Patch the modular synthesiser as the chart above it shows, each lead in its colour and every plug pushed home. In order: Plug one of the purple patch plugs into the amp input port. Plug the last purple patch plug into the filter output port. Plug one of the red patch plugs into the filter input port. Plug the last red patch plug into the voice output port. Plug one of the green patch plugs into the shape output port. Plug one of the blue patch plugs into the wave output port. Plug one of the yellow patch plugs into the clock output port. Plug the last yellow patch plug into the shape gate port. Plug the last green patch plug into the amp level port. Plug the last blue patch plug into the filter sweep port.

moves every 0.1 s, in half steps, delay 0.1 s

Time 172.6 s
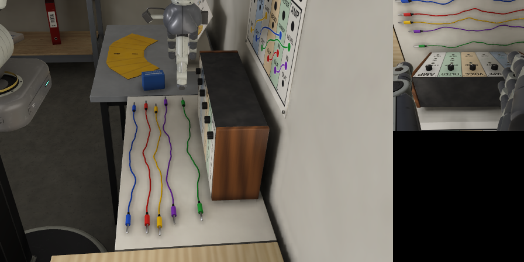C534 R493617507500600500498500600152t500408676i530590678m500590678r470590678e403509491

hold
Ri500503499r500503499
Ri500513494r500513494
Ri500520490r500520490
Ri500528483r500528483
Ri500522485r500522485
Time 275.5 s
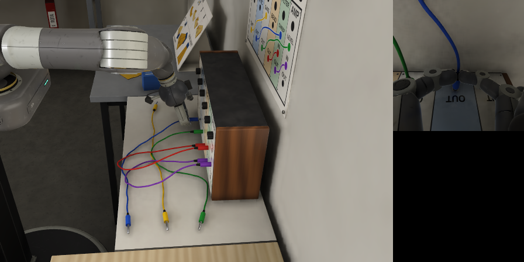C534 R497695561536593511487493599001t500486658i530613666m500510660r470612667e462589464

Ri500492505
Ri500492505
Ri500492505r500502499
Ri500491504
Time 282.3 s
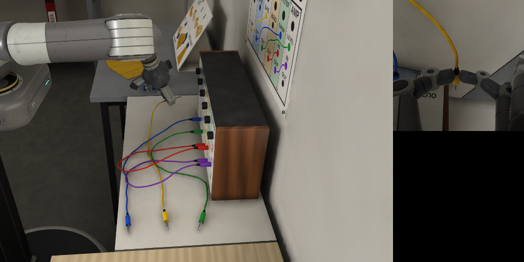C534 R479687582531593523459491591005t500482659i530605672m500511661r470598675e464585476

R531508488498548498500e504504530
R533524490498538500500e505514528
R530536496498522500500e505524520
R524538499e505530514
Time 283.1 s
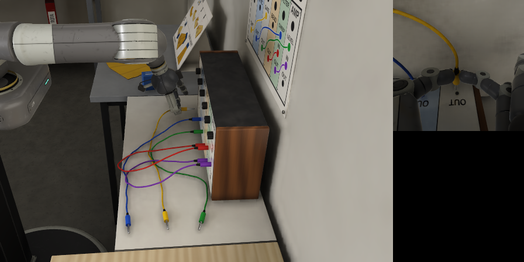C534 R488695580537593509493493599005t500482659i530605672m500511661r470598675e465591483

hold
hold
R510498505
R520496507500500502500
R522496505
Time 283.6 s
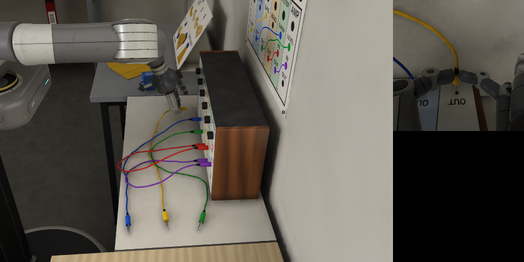C534 R489695580537593510492493599005t500482659i530605672m500511661r470598675e465591483

R518498503
R516498501
R516498501
R518500501500496498500
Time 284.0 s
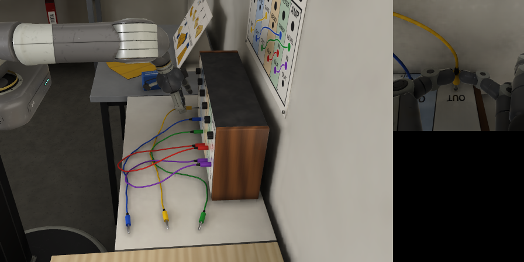C534 R494694581536593509493493599005t500482659i530605672m500511661r470598675e465591483

R518500501500494498500
R516498501500496500500
hold
hold
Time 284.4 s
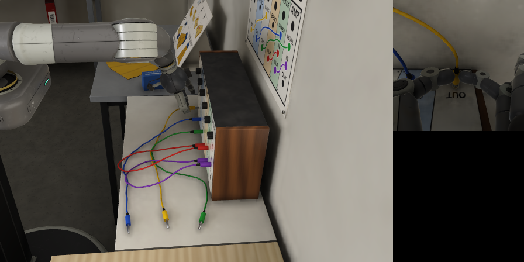C534 R496694581536593510490493599005t500482659i530605672m500510661r470598675e465591483

hold
R500500502t500508495i500502499m500487492
Rt500500499i500501500m500499500
Rt500498500m500501500
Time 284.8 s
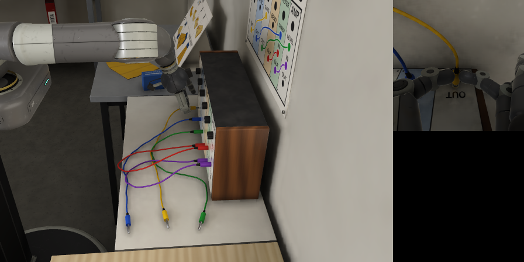C534 R496694581536593510490493599006t500481659i530606672m500510661r470598675e465591483

R498500500t500497500m500503500
R486504497500498498500t500496500m500505500
R476508495500496498500t500496500i500502499m500506500r500502499e500510492
R484506495t500500499i500508494r500514492e500510492
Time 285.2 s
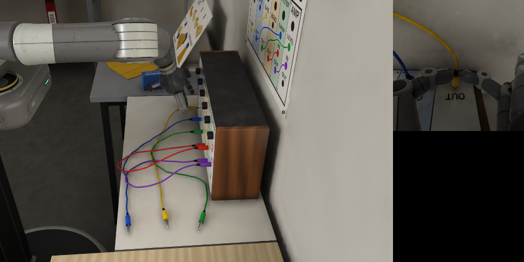C534 R494695581537592511488493599013t500478659i530605672m500515661r470598675e465591482

Rt500502499i500510493m500503499r500516490e500504498
Ri500515488r500515490
R498500500t500502500r500513490
Rt500505500i500510491m500495500r500512490
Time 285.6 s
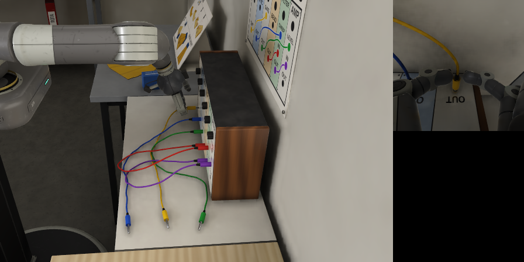C534 R493696580537592511488493599014t500480658i530618662m500517660r470616664e465592482

Rt500505500
Rt500505500i500504497m500495500
Rt500504500m500495500
Rt500504500m500495500
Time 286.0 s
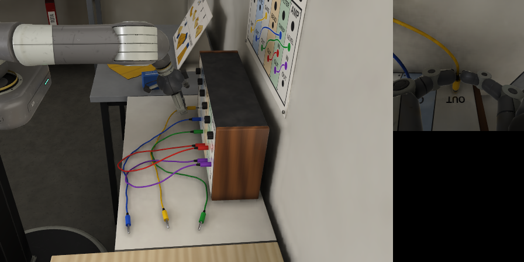C534 R493696580537592511488493599004t500485658i530625656m500512660r470624657e465592482

Rt500504500m500495500
R502500500t500500499m500498499
R508500502t500506496i500497503m500490494r500497503
R514500503t500511493i500493506m500482489r500494505
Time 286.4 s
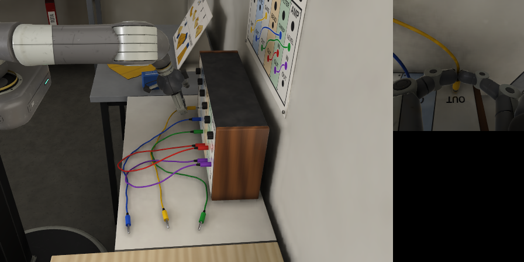C534 R493696580536592511488493599001t500485659i530624657m500509660r470624657e465592482

R518500501t500514491i500492507m500479486r500492506
R522500501i500492506r500492506
R528498501i500492506m500480487r500492506
R532498502i500492506r500492505
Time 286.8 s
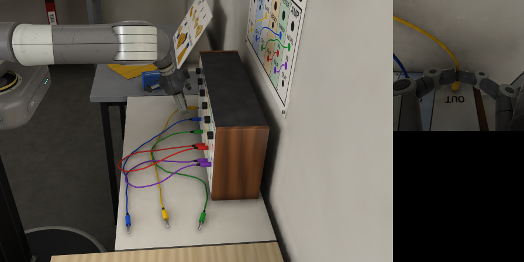C534 R495696581536593511488493599000t500485659i530614665m500509660r470615665e465592483

Ri500492505r500492505
Ri500492505r500492505
R512498499i500495503r500493504
Ri500494503r500493504
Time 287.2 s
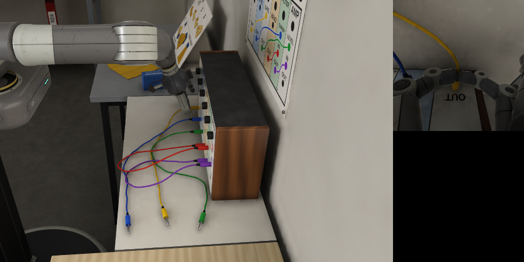C534 R497696581536593511488493599000t500485659i530606671m500509660r470605670e465592483

Rr500494503
R508498498t500506494i500502499m500490492r500503499
R504498498t500493498i500515490m500508498r500516491
R498494498t500482499i500520486m500521500r500518489
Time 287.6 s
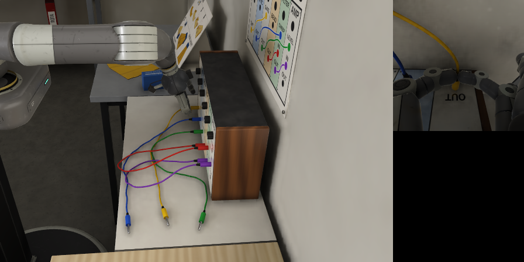C534 R497696581536593511488493599001t500485657i530607670m500509658r470607670e465592483

R490488495t500480502i500518486m500524502r500517488
R478476495t500484502m500518502r500510491
R470460492t500492501i500505496m500507501
R463446476500506500500t500497500e491462472
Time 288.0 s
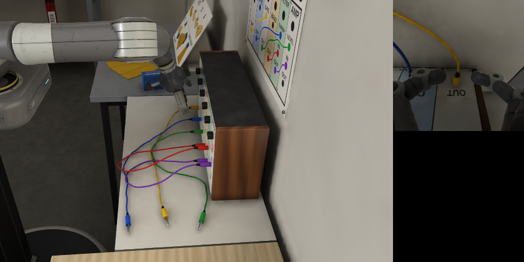C534 R493690580537592511488493599042t500466658i530625657m500532660r470623658e465587481

R462444454500514500500e488460457
R470462420502526500500t500501500e485466439
R478484391502538500500t500501500e482476423
R482494377502542502500e476484417
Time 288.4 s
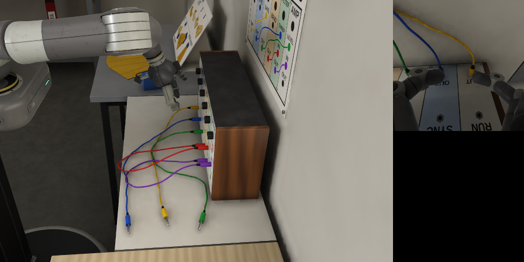C534 R486682563539592506506491599042t500466658i530625657m500532660r470624657e461580468

R483498375502542502500e472486418
R482498377502542500500e468488420
R484498377502542500500e462488420
R487498375500544500500e456486416
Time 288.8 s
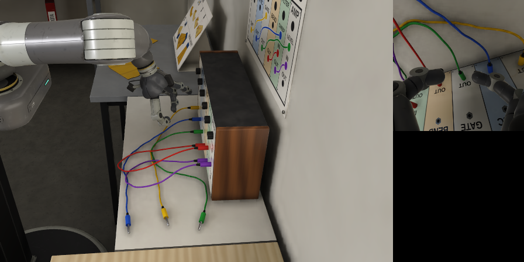C534 R482681536539592496537488592042t500466658i530625657m500532660r470624657e454577448

R485498375500544500500e452488419
R484498377500542500500e446488421
R484498377500542498500e440488423
R484498377500542498500e434490424
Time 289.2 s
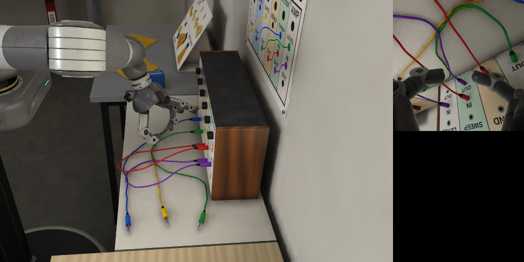C534 R479680508537592485565486575042t500466658i530625657m500532660r470624657e441575429

R486498377500542500500e430490428
R490500377500542500500e427492434
R496502378500542498500e427494442
R510508380500542498500e434502451
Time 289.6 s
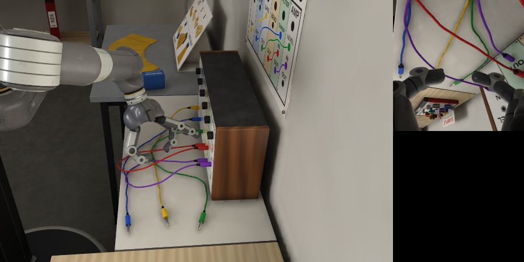C534 R476680480531592476585484550042t500466658i530625657m500532660r470624657e424574414

R524514383500542498500e446510461
R532520392500540498500e460516470
R531526407500534498500e473520479
R523534445498520498500e496524492
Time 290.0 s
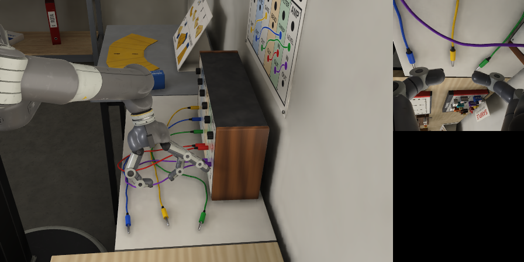C534 R482684456524592468596483523042t500466658i530625657m500532660r470624657e414577406

R515538483e514528501
R508526502
hold
hold
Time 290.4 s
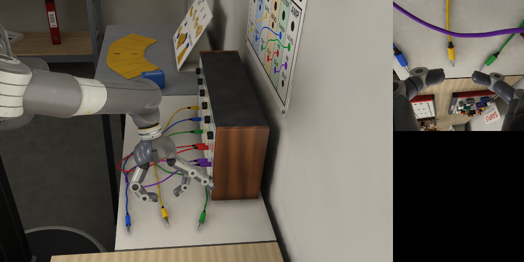C534 R484690454523591467596483520042t500466658i530625657m500532660r470624657e416581406

hold
hold
R500500500
R498506502500498502500t500506500m500495500
R498516506500496504500
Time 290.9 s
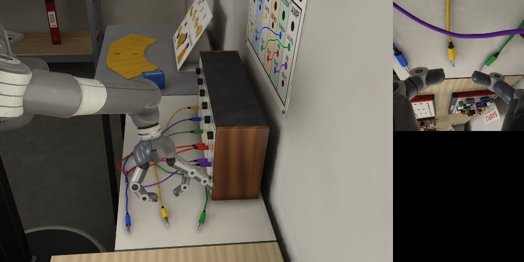C534 R484690454523591467596483520042t500466658i530625657m500531660r470624657e416581406

R498522508500494506500m500495500
R496524508498492506500t500504500m500495500
R494524506498492506500m500495500
R496524506500494504500t500503500m500495500
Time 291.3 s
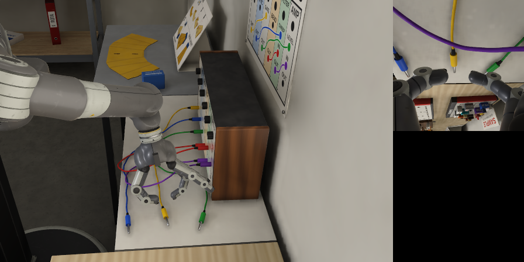C534 R483695455521592467596487526029t500472658i530625657m500525660r470624657e419583408

R496526504500496504500t500503500m500495500
R496526504t500504500m500495500e508522502
R500526504t500504499m500495500
R500526500t500504499m500495500
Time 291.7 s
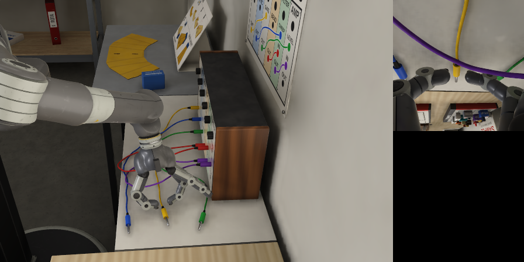C534 R482701456520592467595490528020t500476659i530625657m500519660r470624657e421588408

R500518500t500504499m500495500
R500508500500498500500t500504500m500495500
Rt500504500m500495500
Rt500504500m500495500
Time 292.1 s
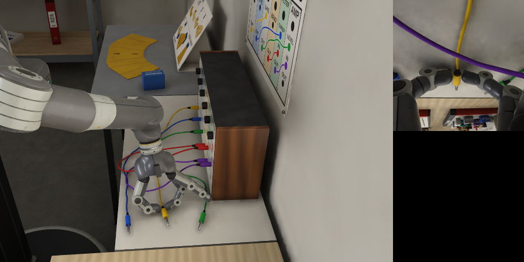C534 R482704456520592467595490529010t500480658i530625657m500513660r470624657e422589409

Rt500505500m500495500
Rt500500499m500499499
Rt500504498i500498501m500493497r500499502
Ri500497503m500493496r500498502
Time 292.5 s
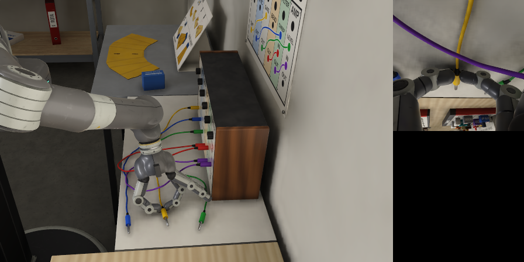C534 R482704456520592467595490529006t500482659i530625657m500511661r470624657e422589409

Ri500497503r500496504
Ri500494505m500492496r500493506
Rt500505497i500496503r500493506
Rt500506497m500491495
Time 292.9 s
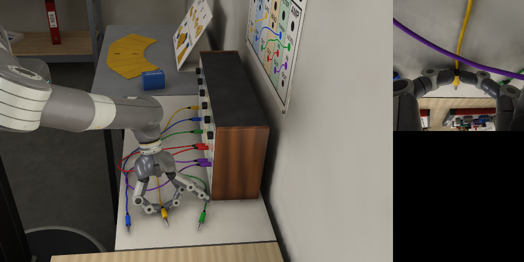C534 R482704456520592467595490529006t500482658i530618663m500511661r470620661e422589409

hold
R500488500i500503497m500489494r500497502
R500466500t500507496i500503497
R498438500t500508496i500503497m500488493r500497502e482460495
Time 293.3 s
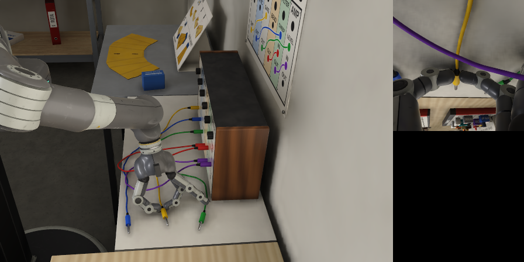C534 R482702456520592467595490529006t500482659i530613667m500511661r470615665e421586409

R492414498i500504497m500487493r500496502e472446495
R486402507500496502500e470432498
R481396523498488504500t500509495i500504497m500486492r500496503e476424509
R475410551496476508500t500510494i500502498m500485491r500497502e495430522
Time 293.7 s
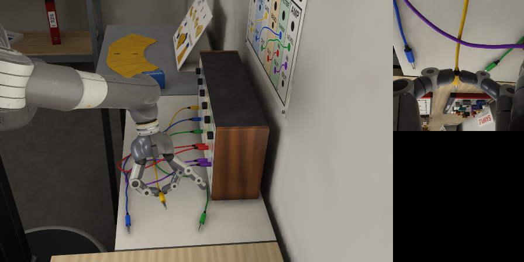C534 R480683458521592468594490531006t500482659i530613667m500511661r470610668e414572408

R470440581493462514500e526448537
R479466601491452516500i500501499m500484490r500496502e555462553
R496478610489450515500t500511493m500483489e575470568
R510482611489450513500m500482489r500497502e580478578
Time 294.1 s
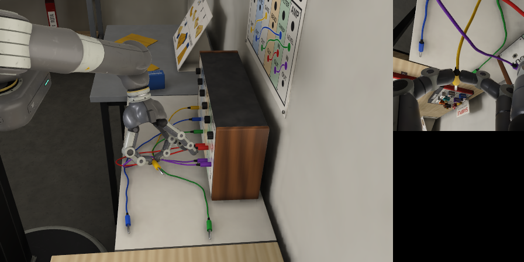C534 R475670476522592469581500559006t500482659i530609669m500511661r470606670e425562419

R518484611489450513500t500512493i500503498r500497502e576482584
R518484609487450511500m500481488r500497502e571482590
R518484609487450509500e563484593
R520484609488450507500t500513492i500501499m500480487r500497501e555484595
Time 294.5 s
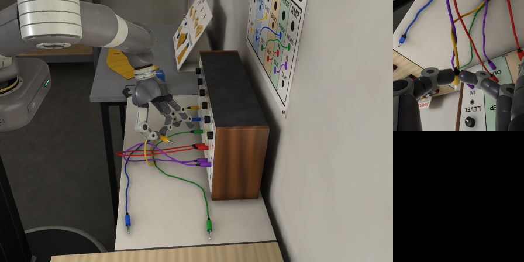C534 R479667501526592469551514585006t500482659i530611668m500511661r470603672e441558440

R520484607486450505500t500514491i500499500m500479486r500497501e547486599
R520484607486450505500e539486596
R520484607486450503500t500515491i500501499m500478485r500498501e531486598
R523494597486456501500i500503498m500477485r500497502e527496592
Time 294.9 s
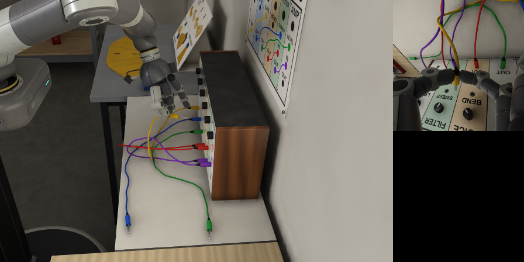C534 R484663525533589470515527595005t500482659i530606672m500511661r470600673e450554462

R524512579490464499500e524508575
R525528551494476500500t500516490i500503498m500476484r500497502e521520549
R525538521e519528523
R518532503e512522507
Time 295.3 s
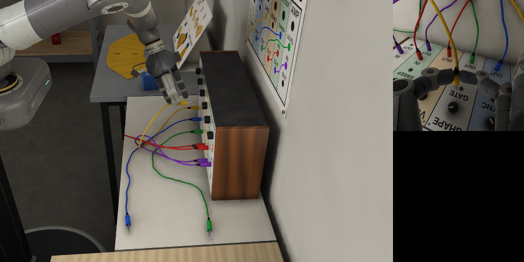C534 R490667540539587471492535594005t500482659i530606672m500510661r470597675e455558475

R506514500r500498501e506512498
hold
hold
hold
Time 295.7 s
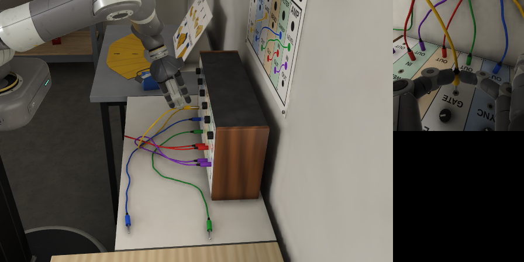C534 R491670540539587472492534594005t500482659i530605672m500511661r470595676e456560475

R512498501500500502500
R522498503500502504500
R522500503
R518500503
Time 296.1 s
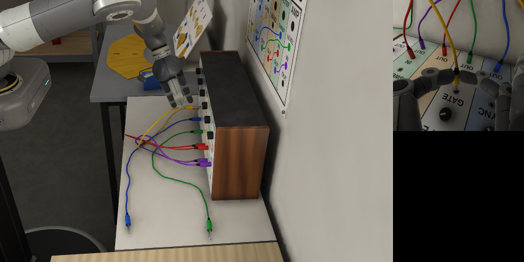C534 R494670541538588471493534594005t500482659i530605672m500511661r470595676e456560475

R516498503500498500500
R516498501
R518500501500498502500
R518500501500496502500
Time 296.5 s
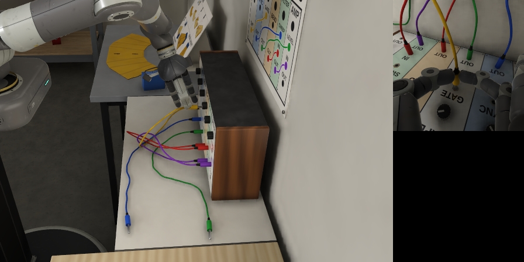C534 R498670541537588471492534594005t500482659i530605672m500511661r470595676e457561476

R514498501500496500500
R508500500
hold
hold
R502500500t500508495i500501499m500487492
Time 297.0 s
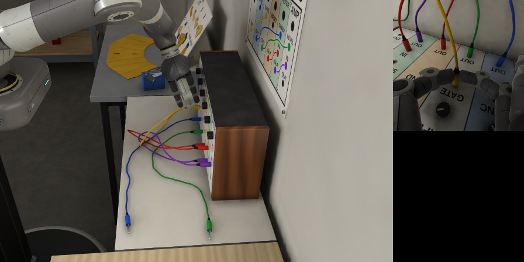C534 R499670541537588472490534593005t500482659i530605672m500511661r470595676e457561476

R500500500t500500501i500501500m500499500
R498500500t500498500m500501500
Rt500497500i500502499m500503500
R490504495500496498500t500495500m500505500e501504490
R480508491500494496500t500497499i500507496m500507499r500510495
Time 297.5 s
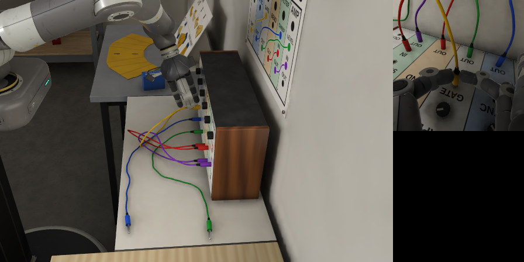C534 R499670541538588472489534593009t500480659i530606672m500512661r470595676e457561475

Rt500501499i500511492m500505499r500517491
Ri500508494r500522486
R500500500i500512490m500501500r500518487
Rr500511492
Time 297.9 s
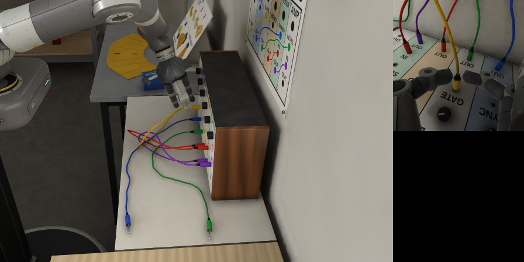C534 R497671540540588473488534593015t500479658i530612668m500518660r470613666e456561474

Rt500501500i500511491r500508493
Ri500508493
Rt500505500i500508493m500495500r500503497
Rr500502498
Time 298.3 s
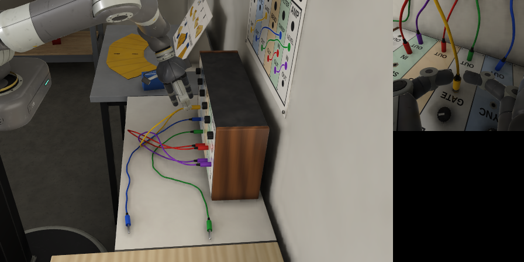C534 R497671540540588473488534593014t500480658i530619662m500517660r470623658e456561474

Rt500505500m500495500
Rt500504500m500495500
Rt500504500m500495500
Rt500504500m500495500
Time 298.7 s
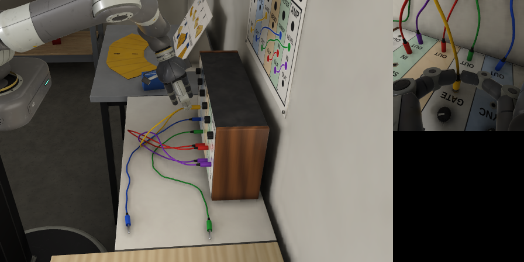C534 R497671540540588473488534593002t500486658i530622659m500511661r470624657e456561474

R502500500t500502499m500496498
R510500503t500507495i500499500m500488492r500496503
R516500503t500512492i500496504m500480487r500494505
R520500503t500514491i500493506m500478486r500492506
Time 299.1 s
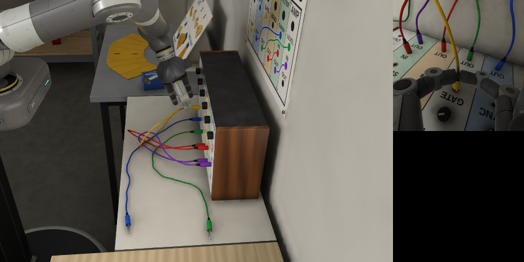C534 R497671540539588473488534593000t500486659i530620661m500510660r470622658e457561474

R524500503i500493505r500492506
R528500503i500493505r500492506
R524500503500500498500i500493505r500492505
Ri500493505r500492505
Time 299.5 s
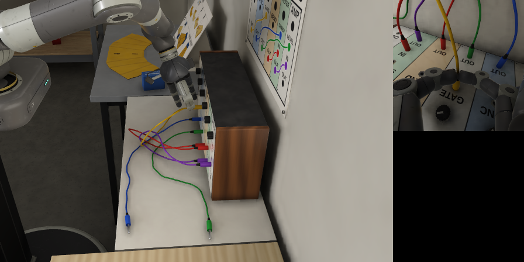C534 R500671541539588473488534593000t500486659i530612668m500509660r470613665e457561475

Ri500494504r500492505
Ri500497502r500494504
Ri500501499r500494504
R510498501t500511492i500504498m500482488r500498501
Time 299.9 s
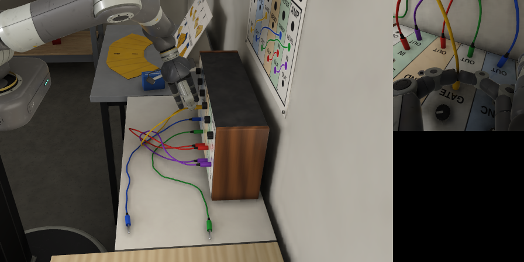C534 R500671541540588473488534593000t500486659i530606672m500509660r470604671e457561475

R506498500t500499496i500510493m500498495r500509495
R502496502t500486499i500510493m500516499r500519488
R494492502t500482499i500514488m500522500
R482480503t500479501m500522502r500513490e494490494
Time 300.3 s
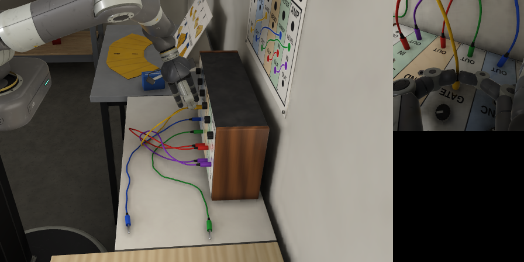C534 R500670541540587473488534593011t500481657i530614666m500515658r470616664e457560475

R470466504t500487500i500509492m500512501
R462450492502506502500t500494500
R458438466502516504500t500499500i500503497m500501500
R457444434504530506500i500505496e467462446
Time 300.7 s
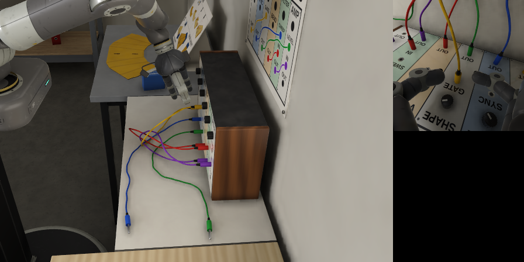C534 R493661540539588473491533594043t500465657i530621660m500532660r470624657e452553471

R463462406506546508500e468480426
R468484390507554510500i500503497e466494416
R470502386507556512500i500504496e466504414
R470516384509556511500e465516410
